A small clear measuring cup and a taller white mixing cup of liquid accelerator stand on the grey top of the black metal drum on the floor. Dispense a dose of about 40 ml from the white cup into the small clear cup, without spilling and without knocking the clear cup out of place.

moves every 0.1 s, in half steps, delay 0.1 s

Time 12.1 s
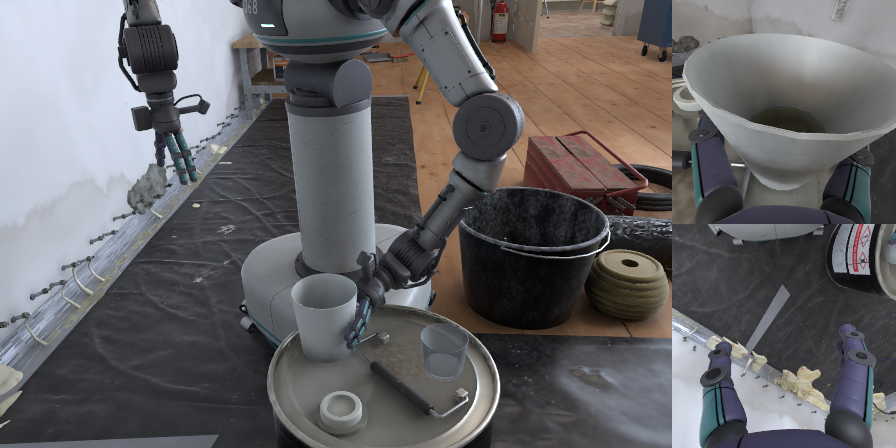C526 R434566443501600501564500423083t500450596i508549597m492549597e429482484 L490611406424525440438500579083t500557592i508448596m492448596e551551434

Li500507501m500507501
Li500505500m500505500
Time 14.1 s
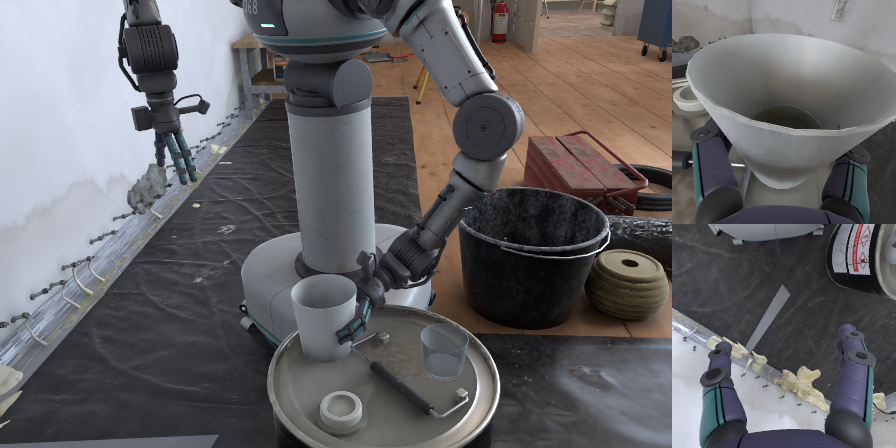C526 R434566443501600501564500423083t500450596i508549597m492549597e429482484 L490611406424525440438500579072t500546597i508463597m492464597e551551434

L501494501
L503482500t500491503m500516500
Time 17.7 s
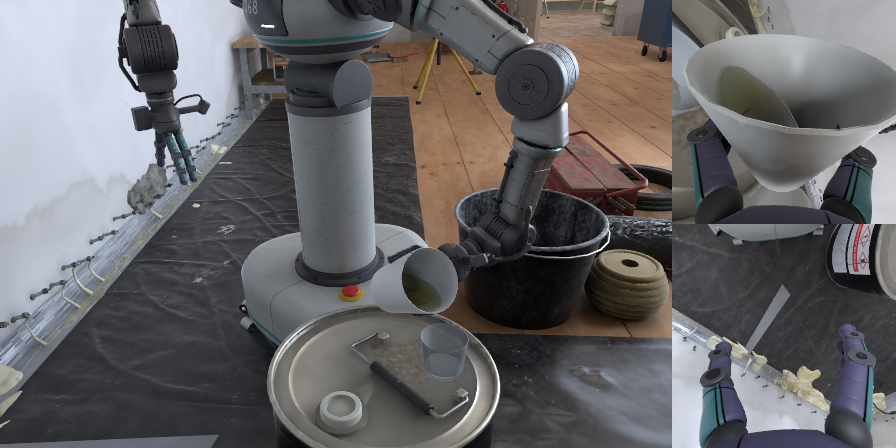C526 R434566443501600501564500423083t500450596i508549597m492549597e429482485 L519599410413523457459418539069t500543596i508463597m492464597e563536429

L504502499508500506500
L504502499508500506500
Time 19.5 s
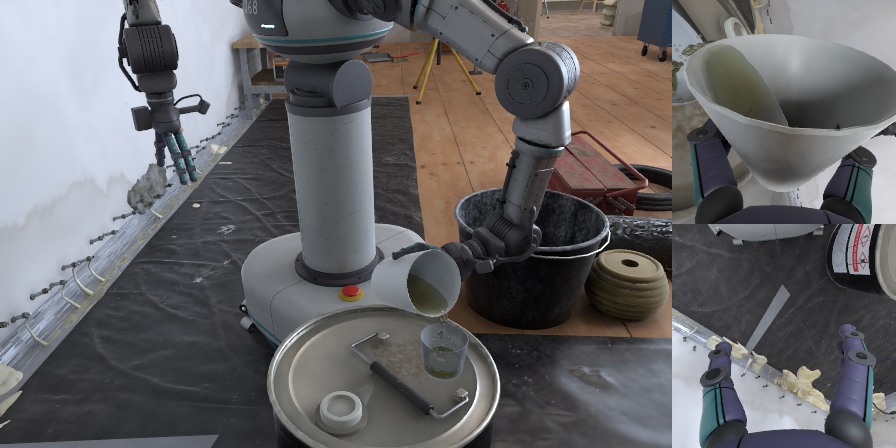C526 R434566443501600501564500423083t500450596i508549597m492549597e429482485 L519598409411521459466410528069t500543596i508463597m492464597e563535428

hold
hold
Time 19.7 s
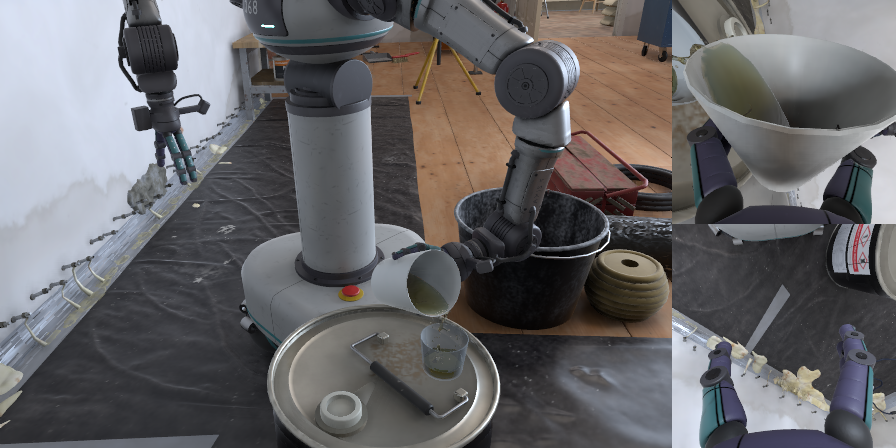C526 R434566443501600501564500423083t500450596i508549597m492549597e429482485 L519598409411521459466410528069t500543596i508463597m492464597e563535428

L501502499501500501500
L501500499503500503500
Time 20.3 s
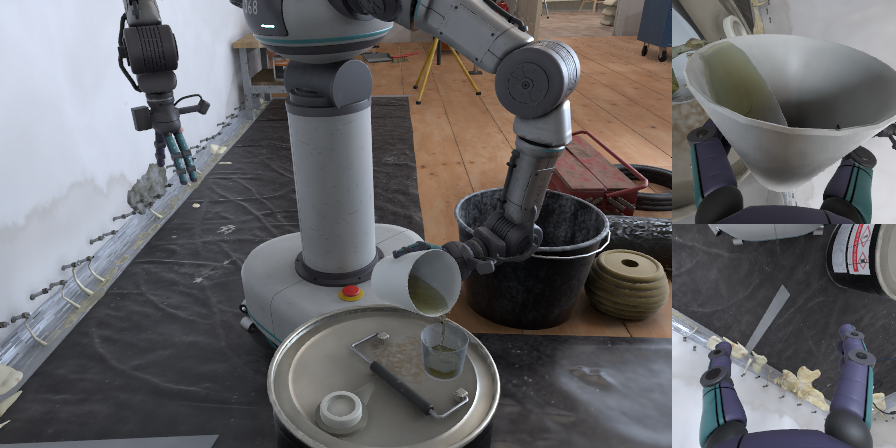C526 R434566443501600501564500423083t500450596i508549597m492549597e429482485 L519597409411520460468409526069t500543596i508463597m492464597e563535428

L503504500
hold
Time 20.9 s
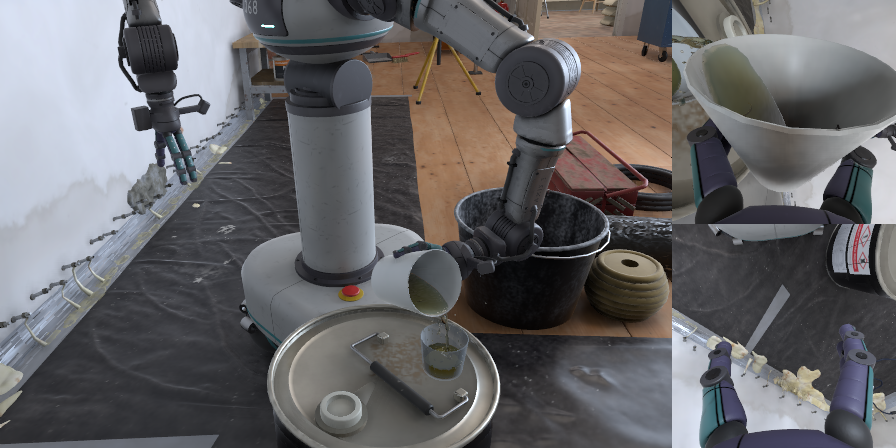C526 R434566443501600501564500423083t500450596i508549597m492549597e429482485 L519597409411520460468409525069t500543596i508463597m492464597e563534428

L501508501493500496500
L500512503486500492500
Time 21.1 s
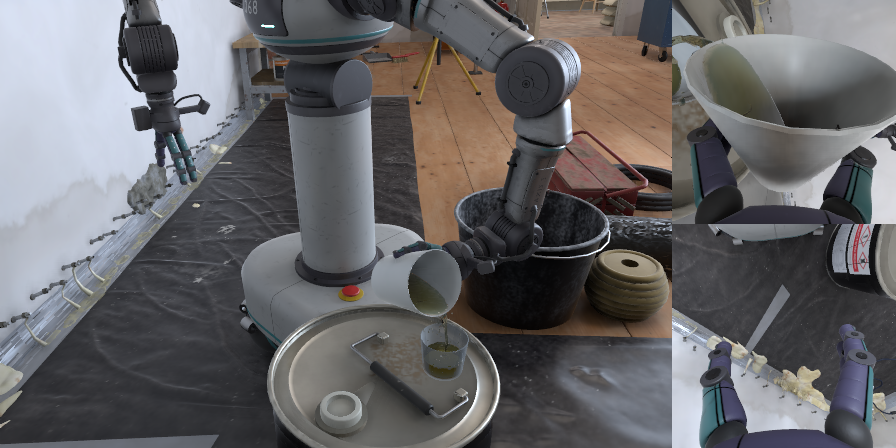C526 R434566443501600501564500423083t500450596i508549597m492549597e429482485 L519597409411520460468409525069t500543596i508463597m492464597e563534428

L500512503482500487500
L500512503477500486500
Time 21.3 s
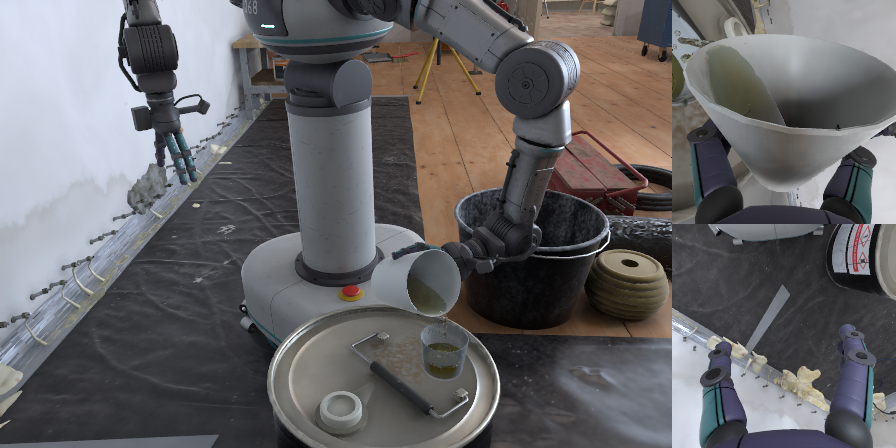C526 R434566443501600501564500423083t500450596i508549597m492549597e429482485 L519598409411521459465411530069t500543596i508463597m492464597e563535428

L500510503477500486500
L501508504482500487500
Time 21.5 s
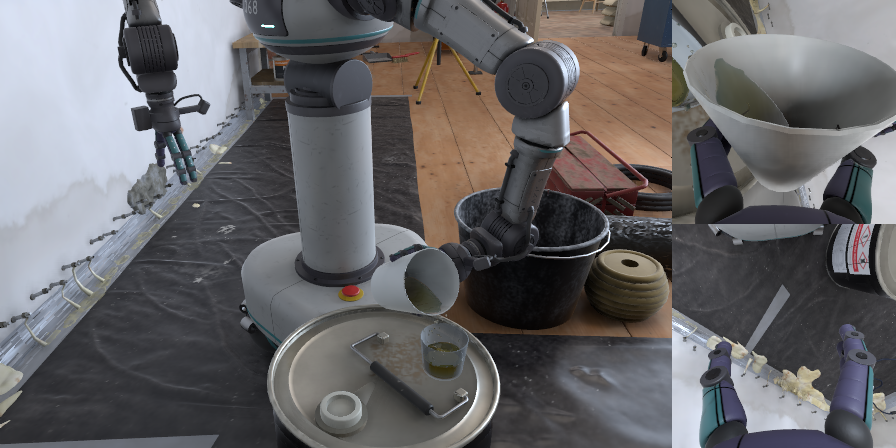C526 R434566443501600501564500423083t500450596i508549597m492549597e429482485 L519599409412522457461416537069t500543596i508463597m492464597e563535429

L501506504489500492500
L501504501493500496500
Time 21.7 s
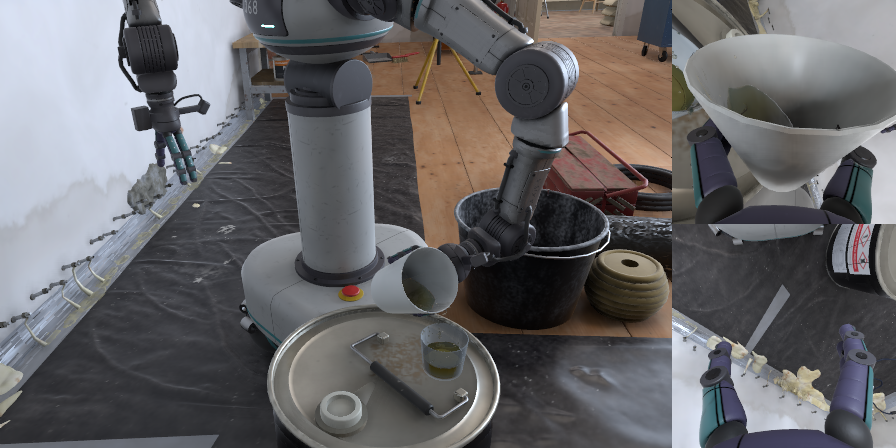C526 R434566443501600501564500423083t500450596i508549597m492549597e429482485 L519600410414524455456421543069t500543596i508463597m492464597e564535429

L500504500
hold
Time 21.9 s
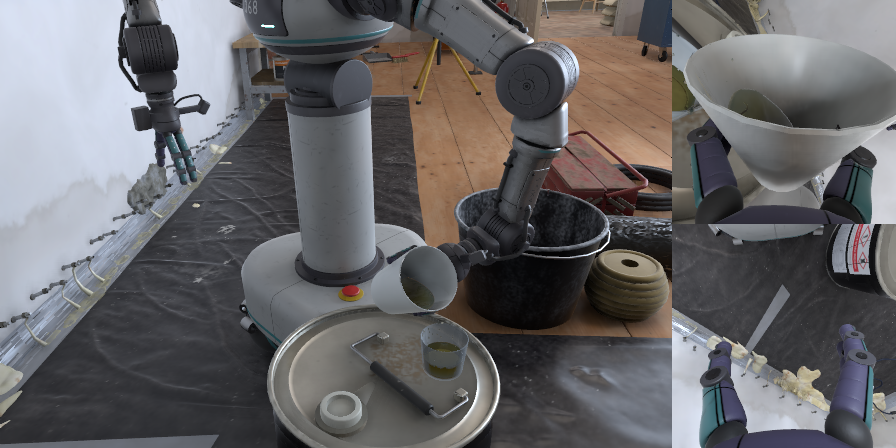C526 R434566443501600501564500423083t500450596i508549597m492549597e429482485 L519600410414524455455423545069t500543596i508463597m492464597e564535429

hold
hold
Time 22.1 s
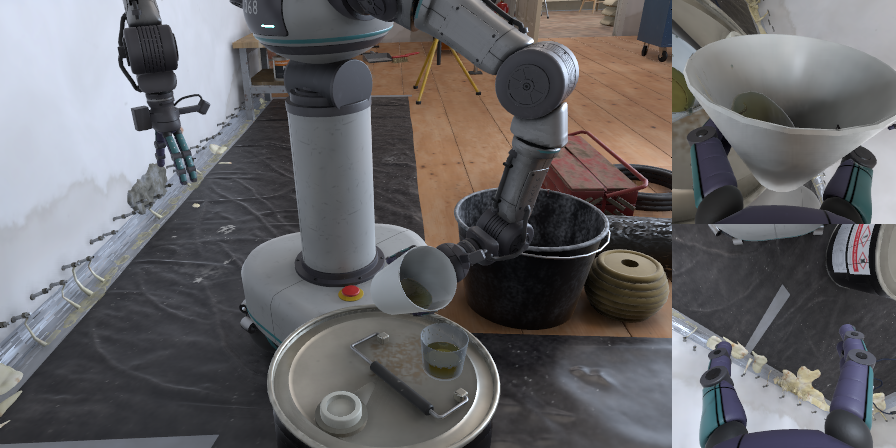C526 R434566443501600501564500423083t500450596i508549597m492549597e429482485 L519600410414524455455423545069t500543596i508463597m492464597e564536429

hold
hold
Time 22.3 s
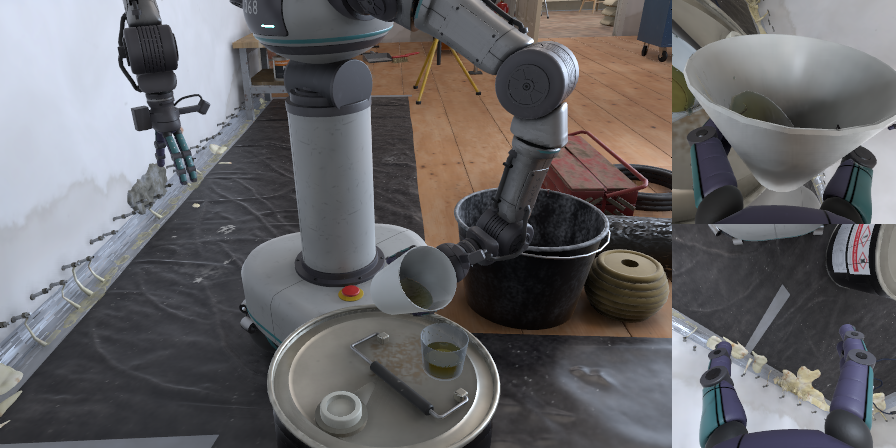C526 R434566443501600501564500423083t500450596i508549597m492549597e429482485 L519600410414524455455423545069t500543596i508463597m492464597e564536429

hold
hold
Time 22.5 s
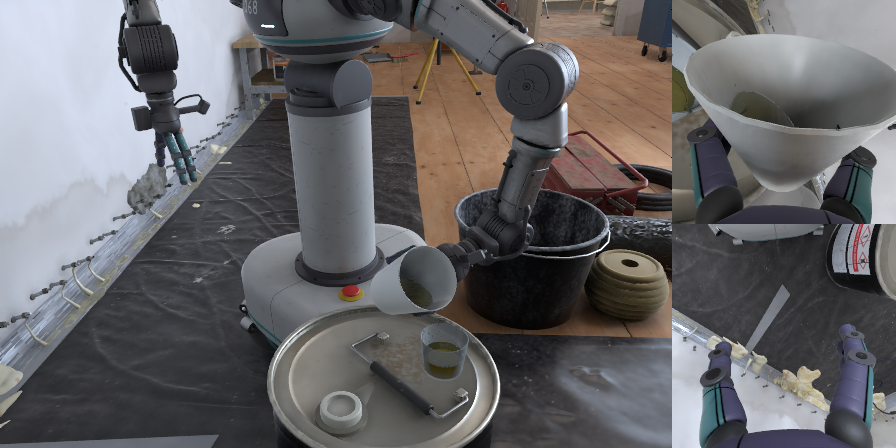C526 R434566443501600501564500423083t500450596i508549597m492549597e429482485 L519600410414524455455423545069t500543596i508463597m492464597e564536429

hold
hold
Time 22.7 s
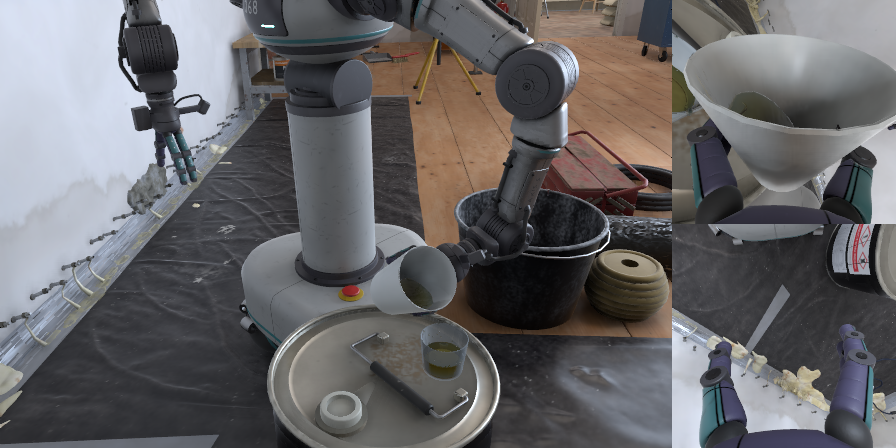C526 R434566443501600501564500423083t500450596i508549597m492549597e429482485 L519600410414524455455423545069t500543596i508463597m492464597e564536429

hold
hold
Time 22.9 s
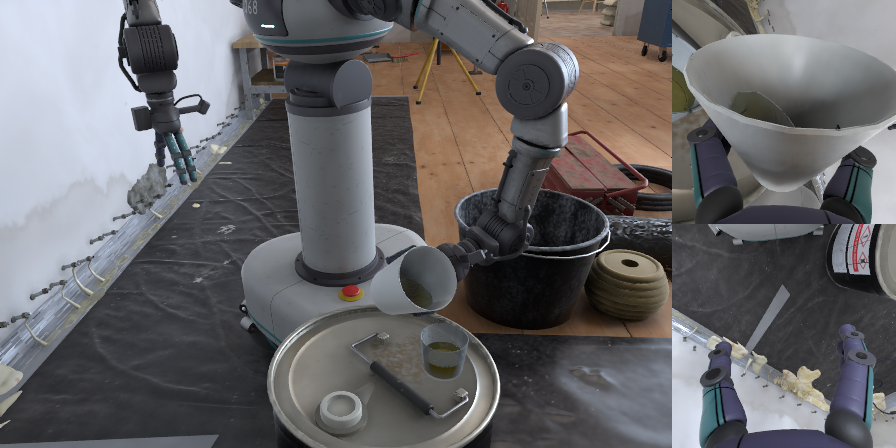C526 R434566443501600501564500423083t500450596i508549597m492549597e429482485 L519600410414524455455423545069t500543596i508463597m492464597e564536429

hold
hold
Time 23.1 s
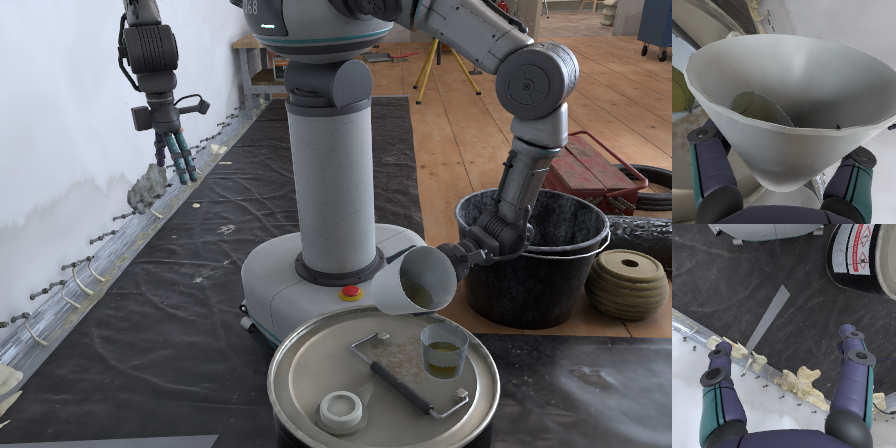C526 R434566443501600501564500423083t500450596i508549597m492549597e429482485 L519600410414524455455423545069t500543596i508463597m492464597e564536429

L489502497492500494500
L473502496482500490500
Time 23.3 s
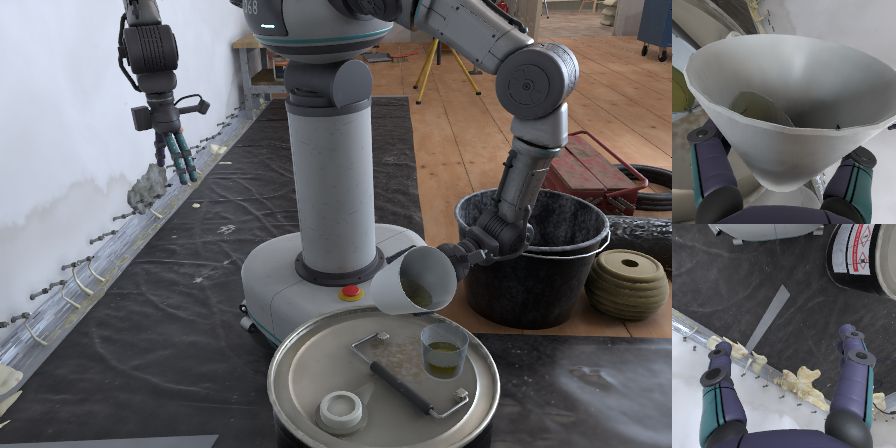C526 R434566443501600501564500423083t500450596i508549597m492549597e429482485 L519600410414524455455423545069t500543596i508463597m492464597e564536429

L465500496476500487500
L459500496473500484500
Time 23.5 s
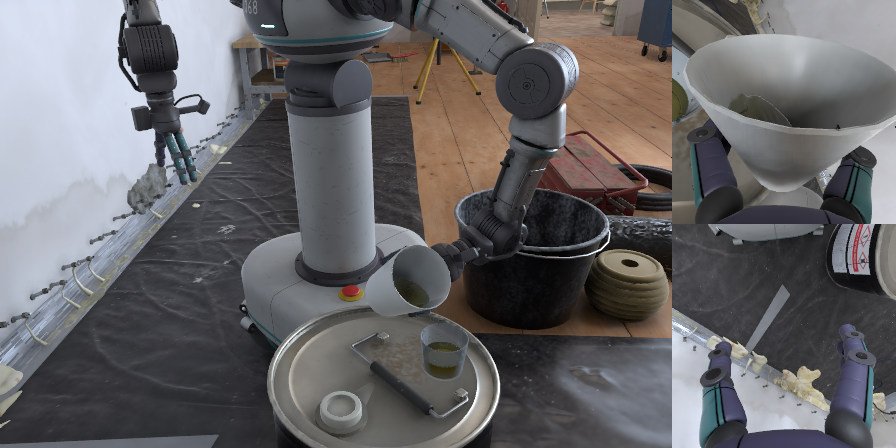C526 R434566443501600501564500423083t500450596i508549597m492549597e429482485 L516600409415524453452428550069t500543596i508463597m492464597e563536429

L458502494472502480500
L459504496472502480500
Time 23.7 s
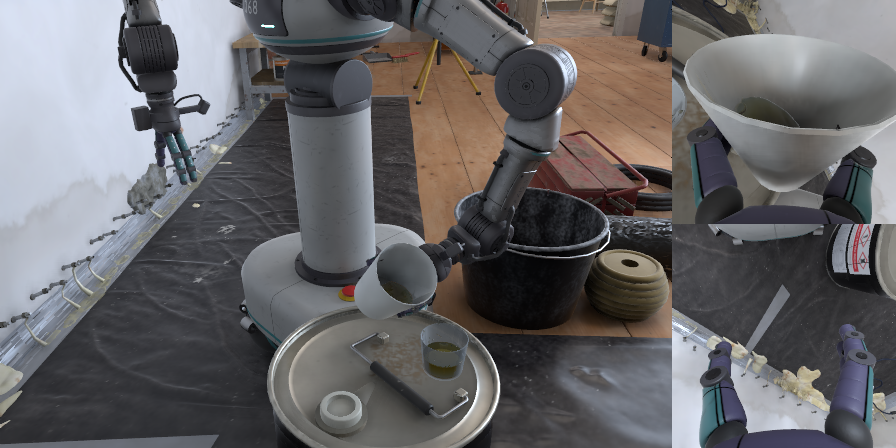C526 R434566443501600501564500423083t500450596i508549597m492549597e429482485 L511599409416524451448436556069t500543596i508463597m492464597e563536429

L462506496470502482500
L462506496470502482500
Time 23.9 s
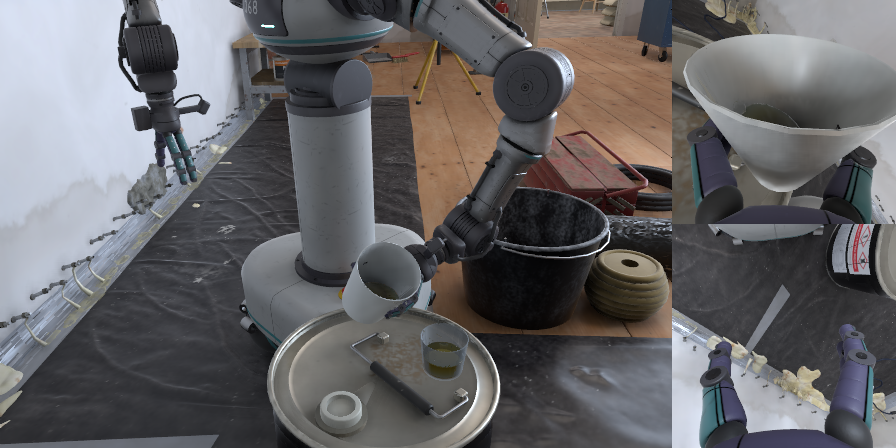C526 R434566443501600501564500423083t500450596i508549597m492549597e429482485 L507599408418525449444446563069t500543596i508463597m492464597e563537429

L465508496470502482500
L465510496472502483500
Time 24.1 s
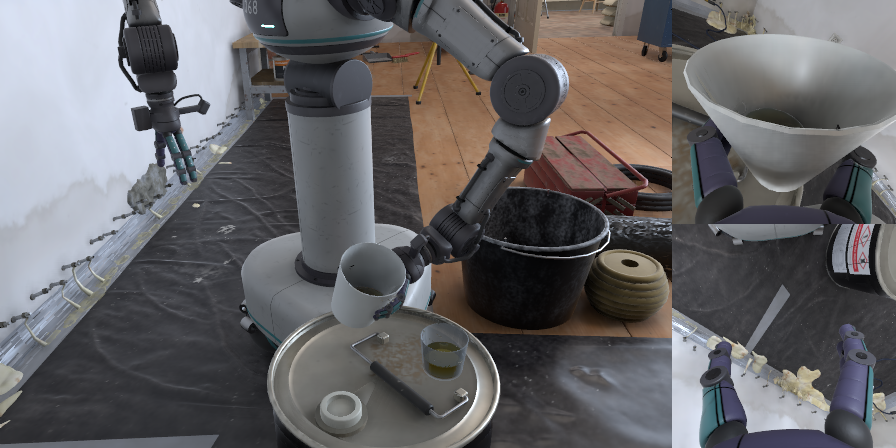C526 R434566443501600501564500423083t500450596i508549597m492549597e429482485 L502600408419525447441457569069t500543596i508463597m492464597e562539430

L467510496473502482500
L470512496472502480500
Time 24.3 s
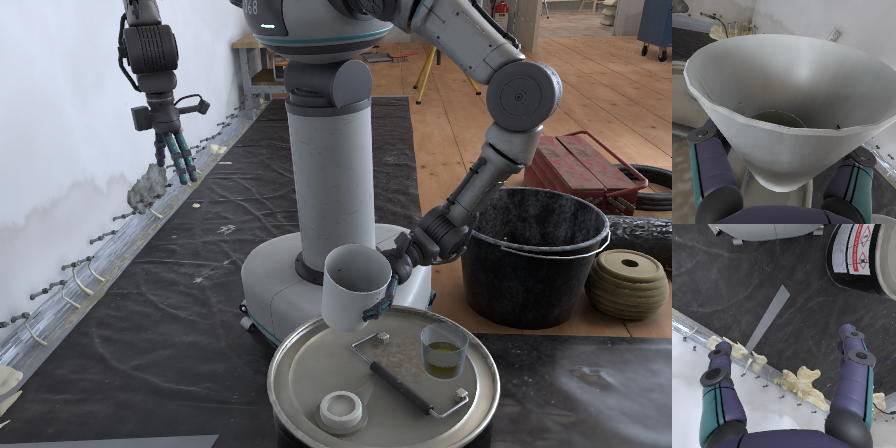C526 R434566443501600501564500423083t500450596i508549597m492549597e429482485 L498600407420524445440469573069t500543596i508463597m492464597e560541431

L470516496472502480500
L473522496473502482500
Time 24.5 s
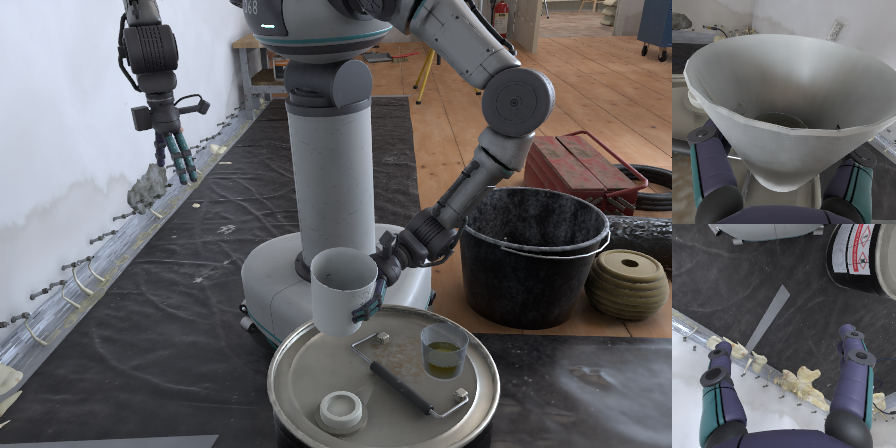C526 R434566443501600501564500423083t500450596i508549597m492549597e429482485 L495601407422524443438481576069t500543596i508463597m492464597e559544433

L480534497479500487500
L487542499487500493500
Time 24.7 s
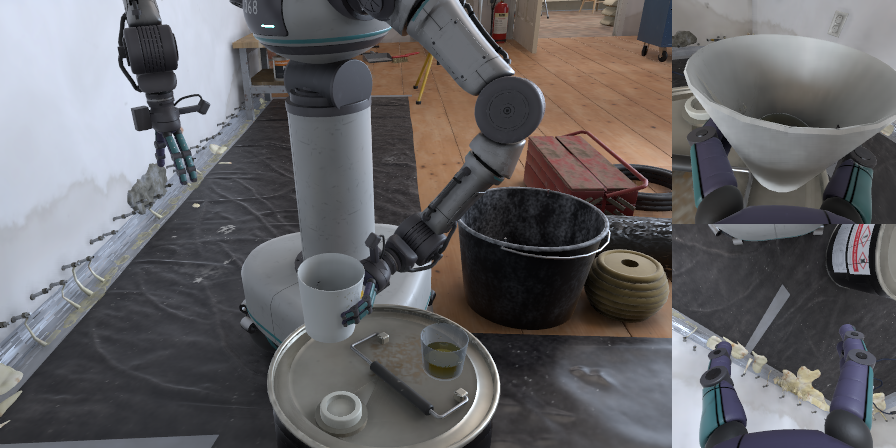C526 R434566443501600501564500423083t500450596i508549597m492549597e429482485 L492603406423524441438493578069t500543596i508463597m492464597e557547434

L494540500
L499530501499500499500
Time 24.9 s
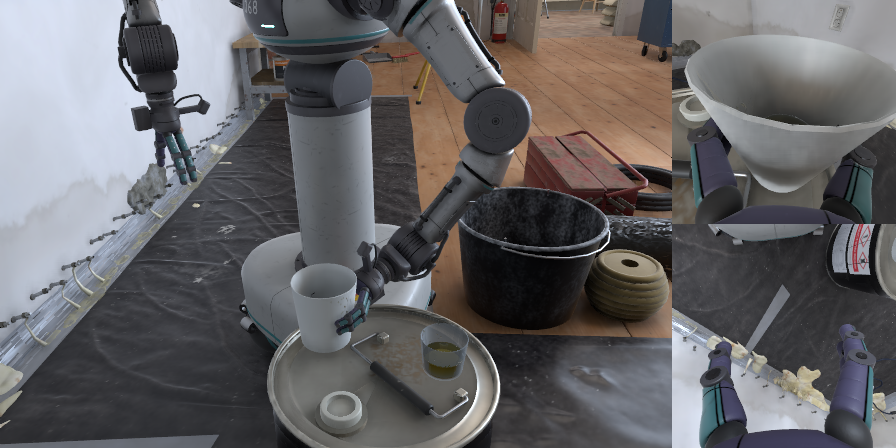C526 R434566443501600501564500423083t500450596i508549597m492549597e429482485 L490608406424523440438499578069t500543596i508463597m492464597e553550436

L501516501
L503508500
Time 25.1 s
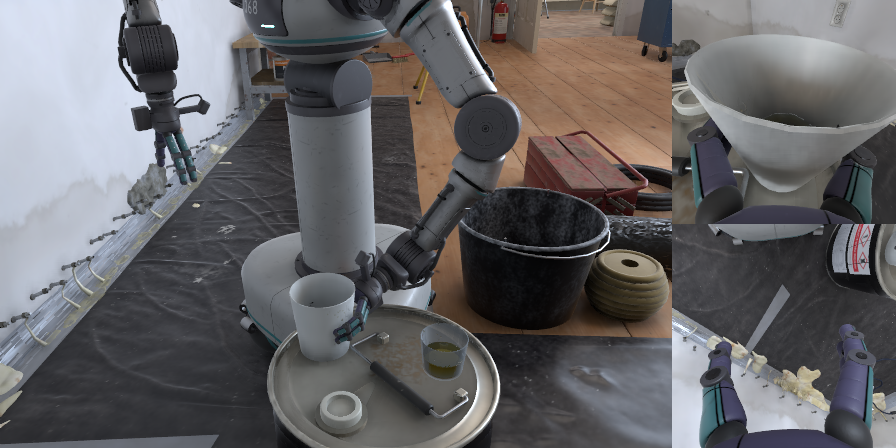C526 R434566443501600501564500423083t500450596i508549597m492549597e429482485 L489611406424523440438500578069t500543596i508463597m492464597e551553437

hold
hold
